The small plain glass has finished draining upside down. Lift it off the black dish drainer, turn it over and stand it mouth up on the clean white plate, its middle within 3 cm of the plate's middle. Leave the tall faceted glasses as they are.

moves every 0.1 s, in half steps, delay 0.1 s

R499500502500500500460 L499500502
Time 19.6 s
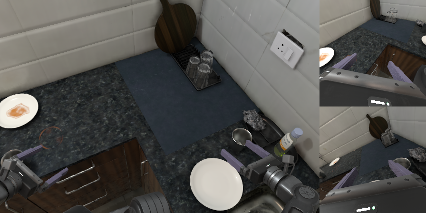C555 R574702349452539579588521543110e542667242 L414703334535561571579521443110e395638205

R495500509500502500460
R489500519501506498460
R482502537500510497460 L497500500
R476504556501516496500
R469506574502522494500
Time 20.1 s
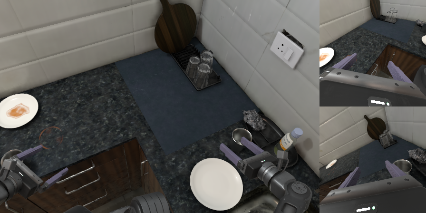C555 R570703359461539583592519534075e539665242 L414703334535561571579521443110e395638205

R463508587502524494500e485482503
R461508593501528493500e489480509
R461508595501528493500
R461508593502528494500
R460508594502530494500
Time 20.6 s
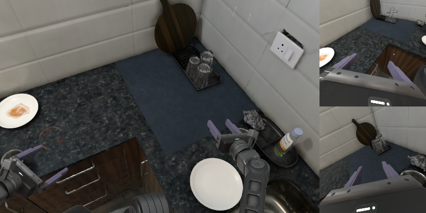C555 R560706385485540590599513510067e538658246 L414703334535561571579521443110e395638205

R460508594502530494500
R461508593504528493500
R461506593504528493500
R460506594502530494500
R460508594501530493500e509454626
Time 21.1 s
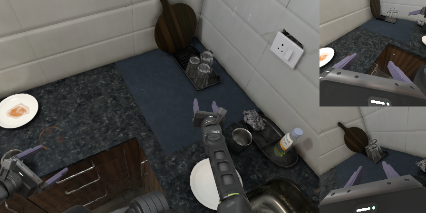C555 R549708410512539591598508484067e545650267 L414703334535561571579521443110e395638205

R459508591501528493500e486448640
R459506591504528493500e460448649
R461504593504528493500
R461506593504530493500
R464506592504532493500
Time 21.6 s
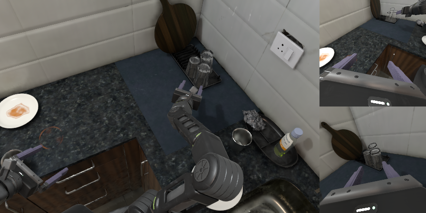C555 R540711433536537586592502461067e529636307 L414703335535561571579521443110e395639205

R469506592502534491500
R475508589502534491500
R481512584502534491500
R489514578502536491500
R496514573505536491500
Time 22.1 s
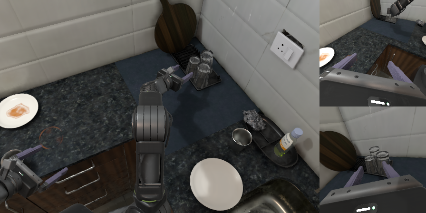C555 R535714457564531570574496433067e491644340 L413703335535561571579521443110e395639205

R501516567505536491500
R506516558504532493500
R507516548502528494500
R507510535501522496500
R503508521500514497500
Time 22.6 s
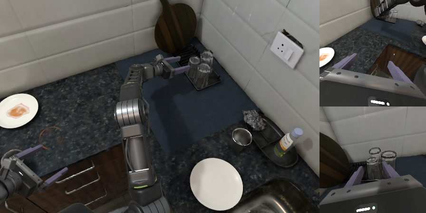C555 R536719471584525549552493415067e481669360 L413703335535561571579521443110e396639205

R502502510501506498500
R500498503
hold
hold
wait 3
R501496496
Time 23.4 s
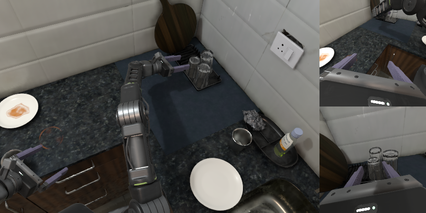C555 R537720473585524547550493413067e481673362 L413703335535561571579521443110e395639205

hold
R500496497
hold
hold
R506500500502500501500
R510502503504500501500
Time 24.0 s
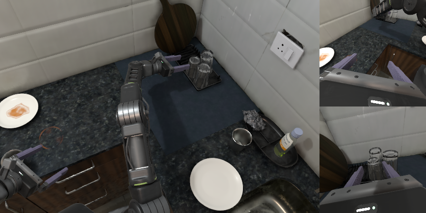C555 R537719473585524547550493413067e481673361 L413703335535561571579521443110e395639205

R518508510507502504500
R528510516507502504500
R537512518505500504500
R541512519503500503500
R540508521
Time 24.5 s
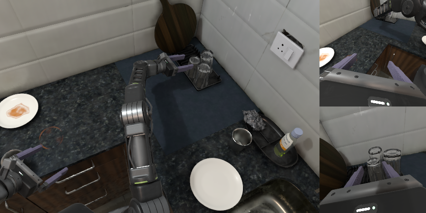C555 R545723478585524547549499413067e486679365 L413703335535561571579521443110e395639205

R534506518
R527506512
R519504508
R513500506
R510498503
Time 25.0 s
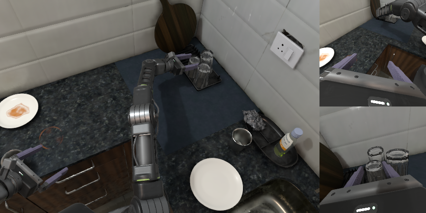C555 R552725482585524547549499413067e491686368 L413703335535561571579521443110e395639205

hold
hold
hold
R500498497500500500460 L500500497500500500491
R500498497500500500460
R500498497500500500460
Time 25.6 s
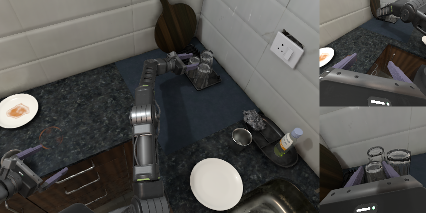C555 R553725482585524547549499413067e491687368 L413703335535561571579521443110e395639205

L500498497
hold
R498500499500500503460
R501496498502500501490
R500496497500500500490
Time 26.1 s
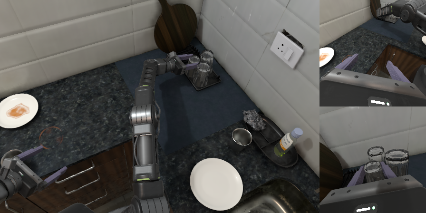C555 R553725482585525547549500413056e491687368 L413703335535561571579521443101e395639205

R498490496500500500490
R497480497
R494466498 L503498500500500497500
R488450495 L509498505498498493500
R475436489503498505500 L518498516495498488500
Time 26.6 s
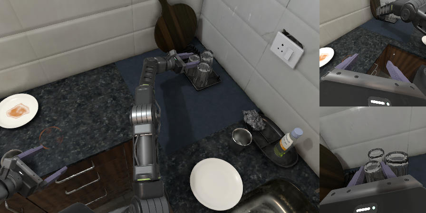C555 R552720482585525547549500413057e491684367 L414703335536561571580520443101e395638206

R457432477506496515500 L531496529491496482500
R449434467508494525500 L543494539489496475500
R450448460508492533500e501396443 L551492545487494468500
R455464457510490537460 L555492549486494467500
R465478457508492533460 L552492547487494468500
